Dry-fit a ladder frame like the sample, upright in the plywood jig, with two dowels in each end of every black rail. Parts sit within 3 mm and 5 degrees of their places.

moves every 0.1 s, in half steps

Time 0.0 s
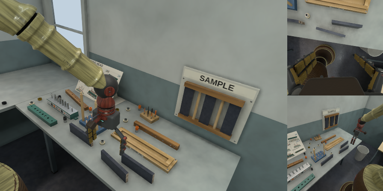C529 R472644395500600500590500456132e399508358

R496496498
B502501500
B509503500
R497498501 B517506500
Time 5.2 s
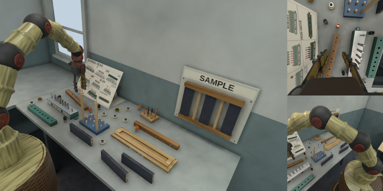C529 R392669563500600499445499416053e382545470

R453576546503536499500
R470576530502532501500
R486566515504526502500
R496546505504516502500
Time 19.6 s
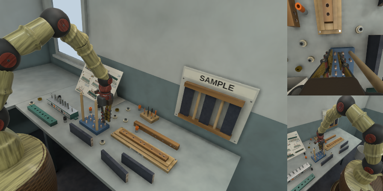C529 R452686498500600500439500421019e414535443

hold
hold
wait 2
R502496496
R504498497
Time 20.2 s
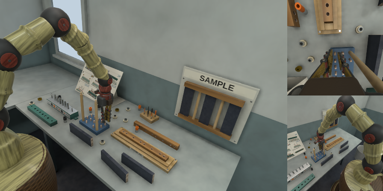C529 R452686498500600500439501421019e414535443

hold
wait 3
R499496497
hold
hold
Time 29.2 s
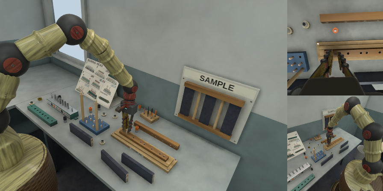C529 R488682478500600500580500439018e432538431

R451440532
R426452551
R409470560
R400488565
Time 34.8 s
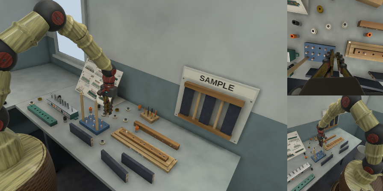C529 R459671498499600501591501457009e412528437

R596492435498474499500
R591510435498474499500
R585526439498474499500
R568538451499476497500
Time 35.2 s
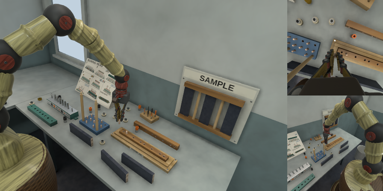C529 R476673487499600501596501473009e422531432

R551542464499480497500
R527536482499488497500
R509526491501494498500
R499512497501496498500
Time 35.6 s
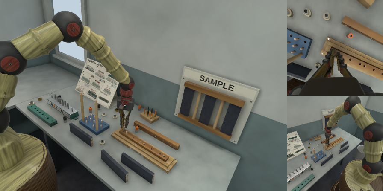C529 R483681482499600500598501483009e428536432

hold
hold
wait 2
R496498500
R493496501
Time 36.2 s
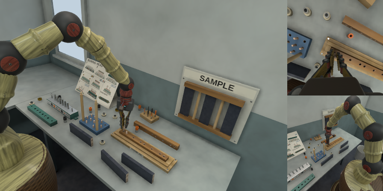C529 R483682482500600501599500484009e429536432

hold
hold
hold
R498498499
hold
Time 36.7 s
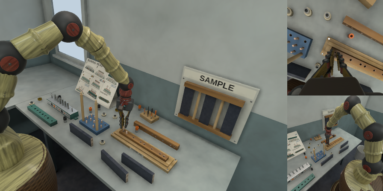C529 R483682482500600501599500484009e428536432

hold
hold
R498498499
R500502500
R500508500
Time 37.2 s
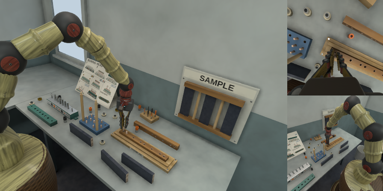C529 R483682482500600501599500484009e429536433

R498508499
R498508499
R498506499
R498508499
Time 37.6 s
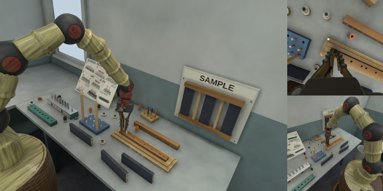C529 R483685482500600501599500484009e430538434

R498508499
R498508499
R498508499
R496506498
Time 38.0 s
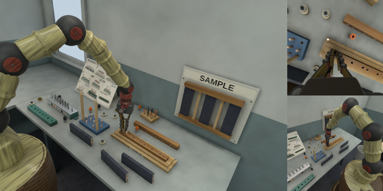C529 R483687482500600501599500484009e430539434

hold
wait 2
R498496499500500500509
hold
hold
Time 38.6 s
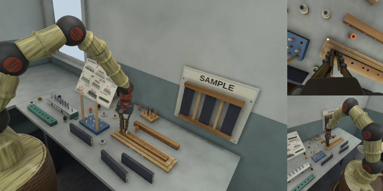C529 R483688482500600501599500484009e431540434

hold
hold
hold
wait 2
R496478498
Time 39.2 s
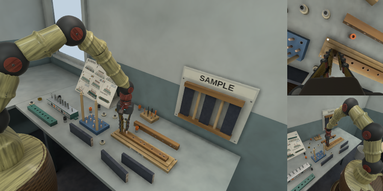C529 R483688482500600501599500484018e431540434

R493460501
R480446510501504498500
R459446520500508500500
R435452538500512500500
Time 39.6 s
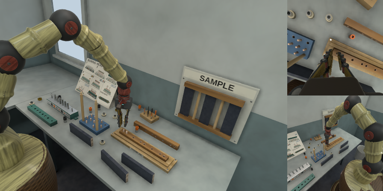C529 R479679484500600501598500481018e425534433

R418464549499514502500
R407480555499518502500
R405494554500522500500
R400508541500526500500
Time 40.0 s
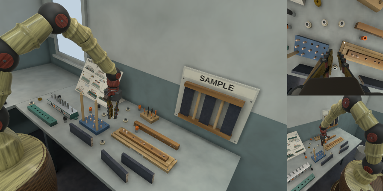C529 R464674494500600500596500471018e415530436

R398516526500530500500
R407526513501532503500
R426534506501532503500
R453538500501528503500
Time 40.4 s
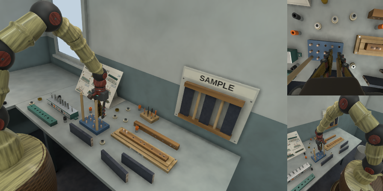C529 R443680499501600500586499449018e407530441

R476534499502522501500
R492526498502514501500
R497516496502508501500
R500506496
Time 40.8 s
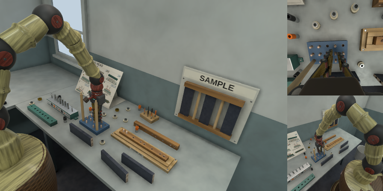C529 R439686500500600500579500439018e407533443

R501500498
hold
hold
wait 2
R502496496
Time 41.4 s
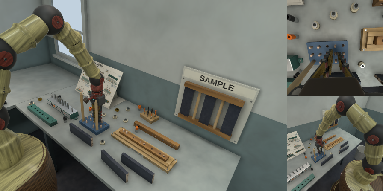C529 R440687500500600501579500439018e407533443

R503496495
hold
hold
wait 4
R501512498
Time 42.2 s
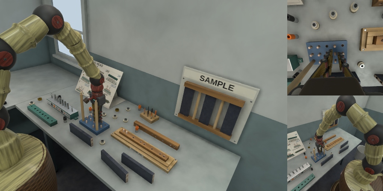C529 R440686499500600501579500439018e408533443

R501526498
R501530498
R500520500500500500500
hold
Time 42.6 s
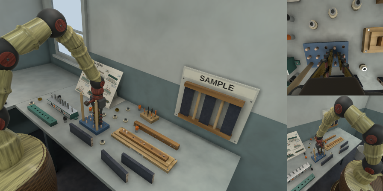C529 R440692500500600500579500439018e409537446

R499500497
hold
hold
R501498498500500500489
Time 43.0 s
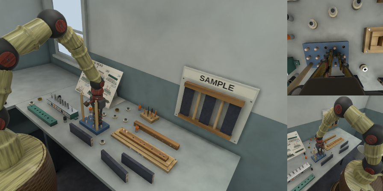C529 R440692499500600501579500439018e409537446

hold
hold
R499496497
hold
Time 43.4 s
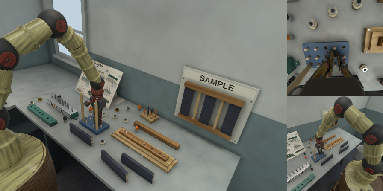C529 R440693499500600500579500439010e409537446

hold
hold
R501496498500500500497
hold
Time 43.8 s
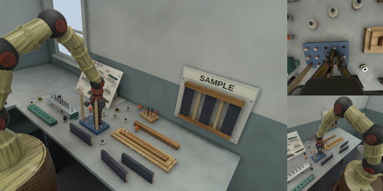C529 R440692499500600500579500439009e409537446

hold
hold
R499478497
R504458497
R518434500
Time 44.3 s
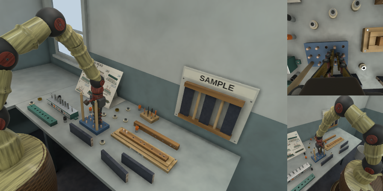C529 R440689500500600500579500439009e408534444

R537426502
R560418509
R579422507
R595430497
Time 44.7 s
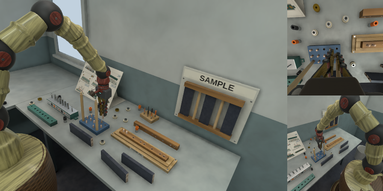C529 R449675501500600501579500439009e410529439

R601448480
R604472459
R602492445
R598504434
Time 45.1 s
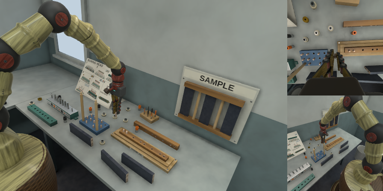C529 R472667494499600501579501439009e419529434

R593508427
R590508424
R587506422
R586506419
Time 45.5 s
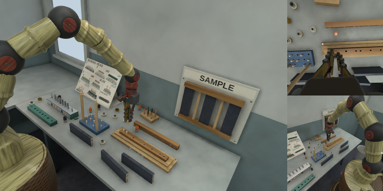C529 R492669479499600501579501439009e429532427

R586508419
R583514420
R576522426
R560534440
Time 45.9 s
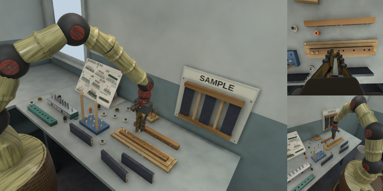C529 R510672463499600501579501439009e439536421

R542544458
R519540478
R506530492
R498514499
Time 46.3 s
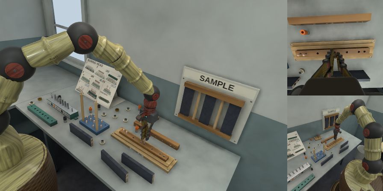C529 R516681457500600500579501439009e445542420

hold
hold
hold
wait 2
R496496500
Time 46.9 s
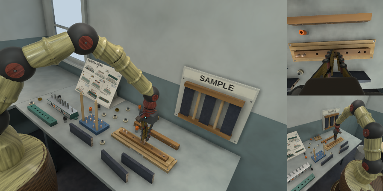C529 R516682457500600500579500439009e445542420

R493496501
hold
hold
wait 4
R498498499
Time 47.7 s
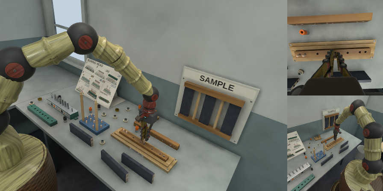C529 R515682457500600500579500439009e445542420

R500502500
R500506500
R498508499
R498508499
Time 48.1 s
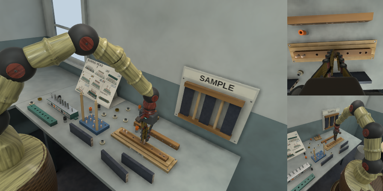C529 R516683458500600500579500439009e446543420

R498508499
R498508499
R496508498
R498508499
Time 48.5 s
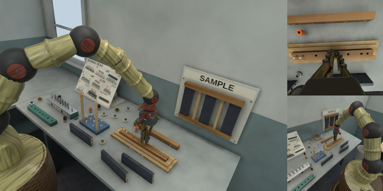C529 R516686458500600500579500439009e447545421

R498508499
R498504499
R496500498
hold
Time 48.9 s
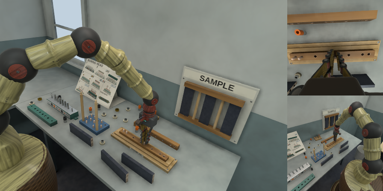C529 R516688458500600500579500439009e447546421

hold
hold
R498496499500500500509
hold
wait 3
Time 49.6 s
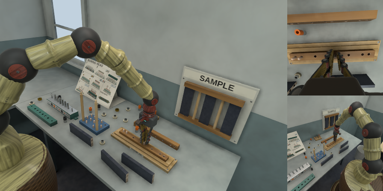C529 R516688458500600500579500439016e447546421

hold
hold
hold
R496476498
R493458501
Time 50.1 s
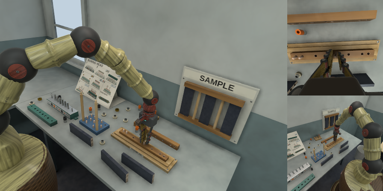C529 R516685458500600500579500439018e447545421

R475446515
R448454528
R423464545
R406474552
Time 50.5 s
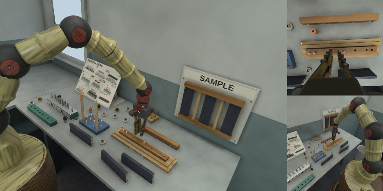C529 R504677464501600500579500439018e439537422

R396482559
R398486560
R398488560
R398490560
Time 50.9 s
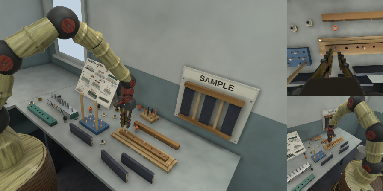C529 R483675477501600500579499439018e427532427

R396490559
R394492558
R393494557
R393496555
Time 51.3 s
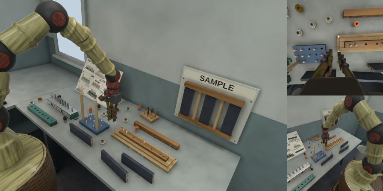C529 R462674489501600500579499439018e416528432

R393496555
R396500554
R401512554
R410526548
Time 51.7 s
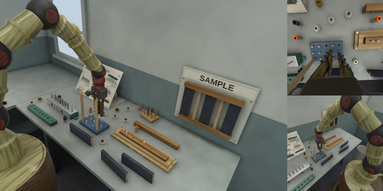C529 R440676500501600500579499439018e406528438

R434542535
R459550520
R482544509
R495528502
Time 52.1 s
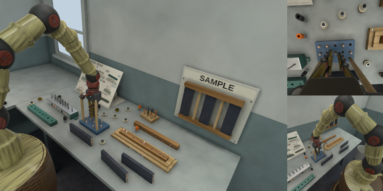C529 R433685505500600500579500439018e403533445

R501512498
hold
hold
hold
hold
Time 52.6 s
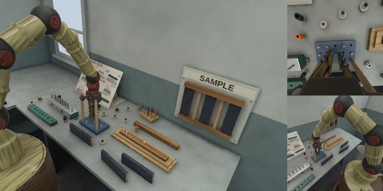C529 R433687505500600500579500439018e404534446

hold
R504498495
hold
hold
hold
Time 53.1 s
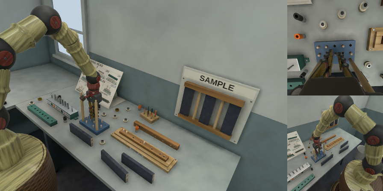C529 R433687505500600500579500439018e404534446

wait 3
R499510497
R499524497500498500500
R500530496
R501522498
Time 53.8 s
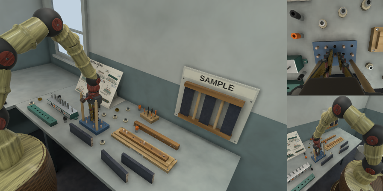C529 R433691504500600500580500440018e405537448

hold
R501498498
hold
hold
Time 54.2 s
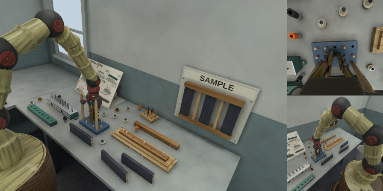C529 R433692504500600500580500440018e405538449

R501498498500500500489
hold
hold
hold
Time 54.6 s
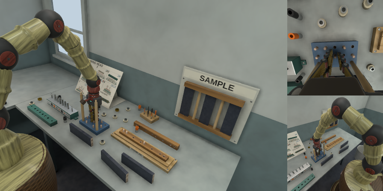C529 R433693505500600500580500440018e405538449

hold
hold
hold
hold
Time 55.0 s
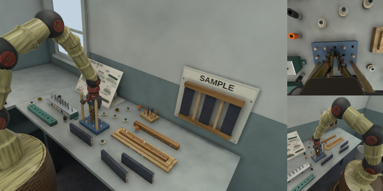C529 R433693504500600500580500440009e405538449

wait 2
R501478498
R502458496
R510438494500496500500
R521434484500492500500
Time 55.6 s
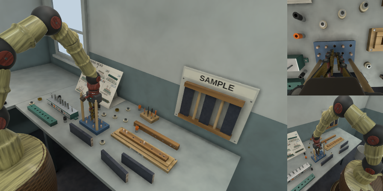C529 R434686504500600500580500440009e404533445

R547436472500488500500
R571444459500486500500
R590456452499484502500
R597468447499484502500
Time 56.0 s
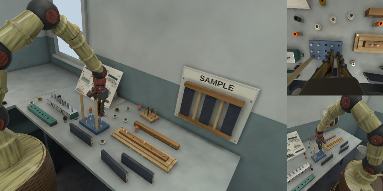C529 R447674497500600501586500449009e408527437

R599478443500482500500
R597484442499482497500
R596492440499480497500
R596502440498478499500
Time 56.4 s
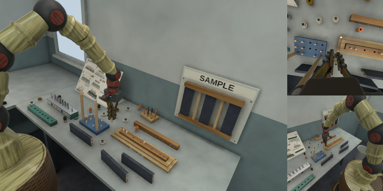C529 R467671486500600501592501460009e417527430

R596506440498480499500
R598506441499482497500
R599504443499484497500
R596504444499486497500
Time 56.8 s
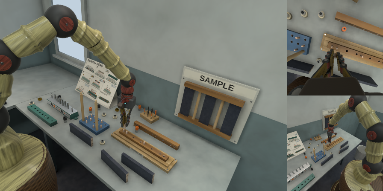C529 R487673474499600501596501473009e428531426

R595506446499488497500
R589512450499488497500
R574522458501490498500
R553530468501492498500
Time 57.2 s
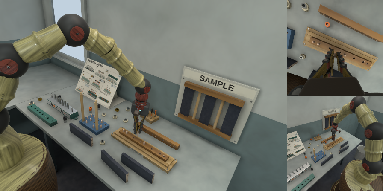C529 R506676464499600501598501481009e438537422

R528530483499494497500
R510524494
hold
R497500501
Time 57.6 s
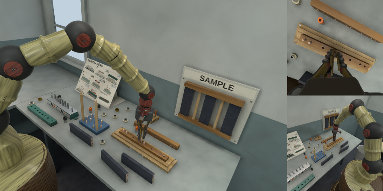C529 R510682461500600500599500484009e442541422

hold
hold
hold
hold
R496496500
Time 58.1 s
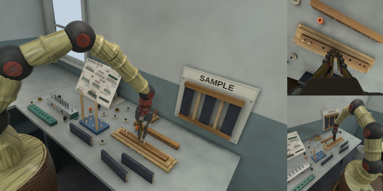C529 R510682461500600500599500483009e442541422

R493496501
hold
hold
hold
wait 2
